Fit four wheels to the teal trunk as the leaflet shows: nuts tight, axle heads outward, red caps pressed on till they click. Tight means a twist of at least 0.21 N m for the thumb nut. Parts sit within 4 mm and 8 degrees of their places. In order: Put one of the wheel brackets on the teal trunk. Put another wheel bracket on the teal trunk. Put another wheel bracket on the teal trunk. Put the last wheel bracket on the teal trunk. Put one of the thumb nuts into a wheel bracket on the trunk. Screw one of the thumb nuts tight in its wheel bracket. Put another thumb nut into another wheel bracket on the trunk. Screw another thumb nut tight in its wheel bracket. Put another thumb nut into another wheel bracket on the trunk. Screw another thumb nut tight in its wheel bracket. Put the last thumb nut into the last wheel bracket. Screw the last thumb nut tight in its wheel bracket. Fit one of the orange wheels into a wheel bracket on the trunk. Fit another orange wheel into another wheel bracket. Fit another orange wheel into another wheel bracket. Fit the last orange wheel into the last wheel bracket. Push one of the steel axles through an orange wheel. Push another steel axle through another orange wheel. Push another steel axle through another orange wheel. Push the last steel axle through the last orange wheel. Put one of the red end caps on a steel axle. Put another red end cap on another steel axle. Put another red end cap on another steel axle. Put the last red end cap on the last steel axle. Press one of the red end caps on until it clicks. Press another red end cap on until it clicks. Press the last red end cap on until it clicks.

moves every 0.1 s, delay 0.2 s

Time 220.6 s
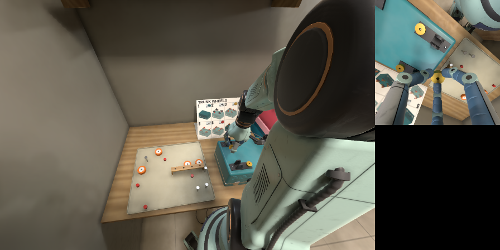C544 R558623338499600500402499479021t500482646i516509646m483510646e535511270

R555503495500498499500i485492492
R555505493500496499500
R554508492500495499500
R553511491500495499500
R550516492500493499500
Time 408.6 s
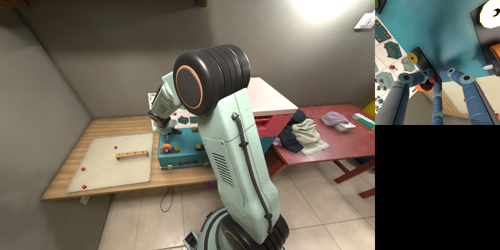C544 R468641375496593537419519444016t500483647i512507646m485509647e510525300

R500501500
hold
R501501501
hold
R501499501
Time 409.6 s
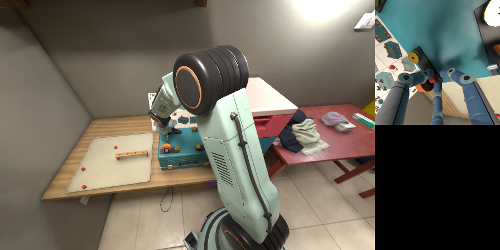C544 R468641376496593537419519444016t500483647i512507646m485509647e510526301

hold
Rm502499499
hold
hold
Rt500501500m501499500
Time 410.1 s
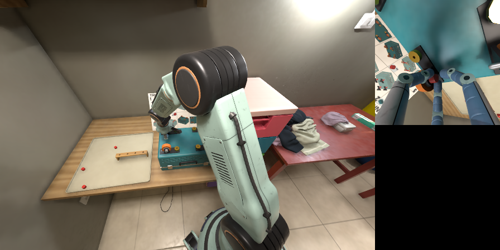C544 R468641377496593537419519444016t500483647i512507646m485510646e510526301

Rt500499500m500499500
Rt500498500i502501500m498501500
R500500501t500495500i504502500m496502500
Rt500494500i506504501m494503500
Rt500494500m496501500
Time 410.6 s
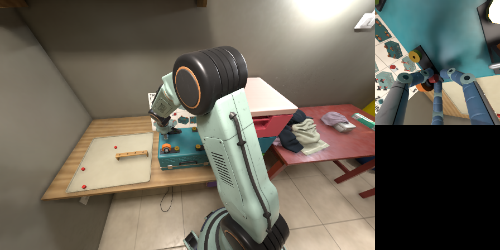C544 R468641377496593537419519444018t500482647i513507646m485510647e510526301

Rt500495500i504503501
Rt500499500
R500495498
R500487496
R500481495498503502500t500501500
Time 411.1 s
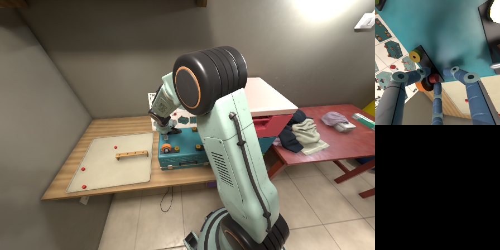C544 R468641377496593537419519444030t500476647i519511647m480512647e510526301

R499478495496509505500i501500500
R495479496492516509500
R490483496486523514500
R486486495481526516500
R483488494478525515500
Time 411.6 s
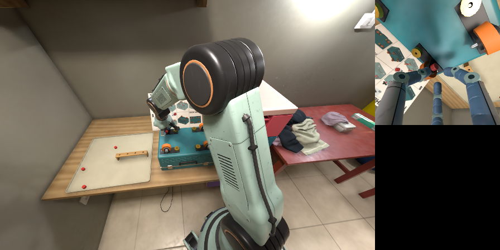C544 R467632375493594532411509455030t500477647i520511647m480512647e513523297

R481491493476521514500
R479493493474517513500
R477494492473512512500
R476496491473509512500
R475498491472506512500
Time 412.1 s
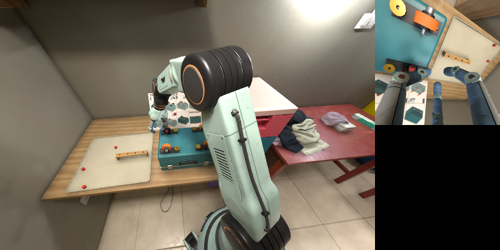C544 R455625369472596494404473504030t500477647i520511647m480512647e513527304

R475499491472503513500
R474501491473501513500
R473501490474499513500
R473501489476498514500
R475500489478498514500
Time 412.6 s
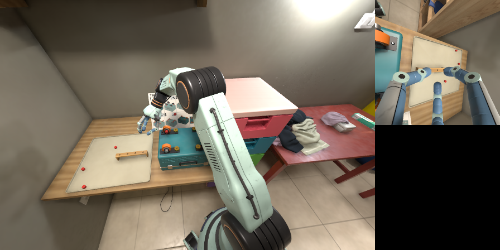C544 R441623362452573452412461528030t500477647i520511647m480512647e508541320

R479499491482498512500
R484499493487498509500
R490499495493499505500
R496500497497500502500
hold
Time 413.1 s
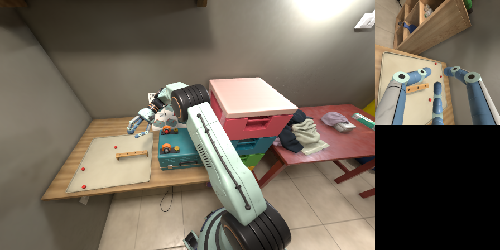C544 R429621357443544431419455538030t500477647i520511647m480512647e502557330

hold
hold
B503501500
B510506500
B521512500
B532517500
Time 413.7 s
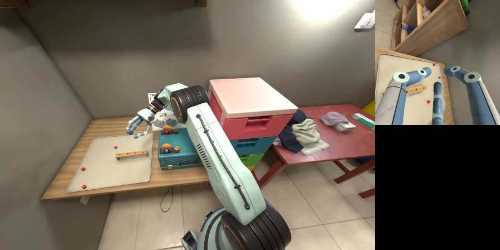C544 R428621357442542430420455539030t500477647i520511647m480512647e501558331

B542522500
B549526499
B553529499
B554530500
B554529500
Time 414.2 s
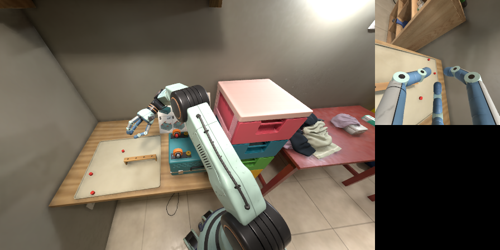C544 R428621357442542430420454539030t500477647i520511647m480512647e501558331

B550527499
B545524499
B538521500
B529516500
B519510500
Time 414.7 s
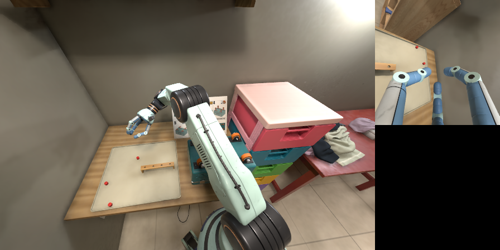C544 R429621356442542430420455539030t500477647i520511647m480512647e500558331

B508504500
hold
hold
hold
hold
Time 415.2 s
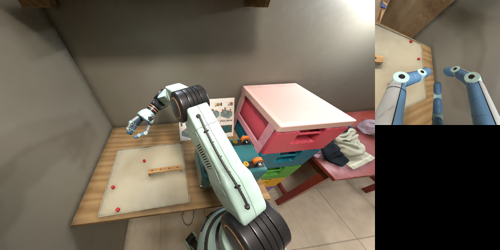C544 R429621356442542430420455539030t500477647i520511647m480512647e502559330

hold
hold
hold
R503506498499500499500
R505514497499501499500
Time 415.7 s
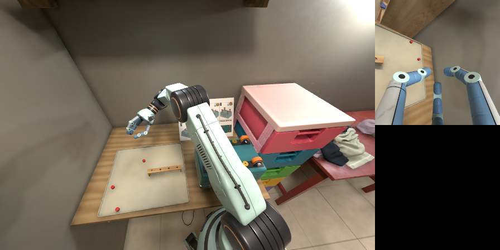C544 R428621357442542430420455539030t500477647i520511647m480512647e502558331

R506526497
R507537496
R506544496501499500500
R505547497
R503548498
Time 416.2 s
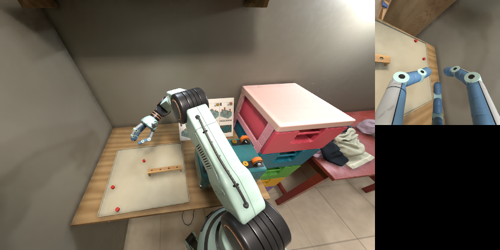C544 R431635355442542430420455540030t500477647i520511647m480512647e502561333

R502549498
R501547499
R500548499
R499543500501500500500
R498538501
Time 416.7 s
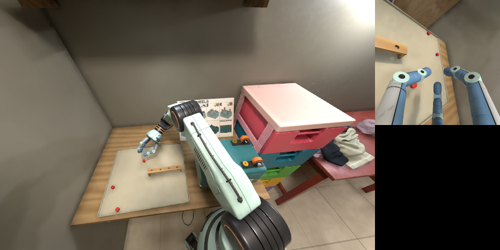C544 R433659354442542430420455539030t500477647i520511647m480512647e499577338

R496528501
R495519501
R497509501
R499503501
hold
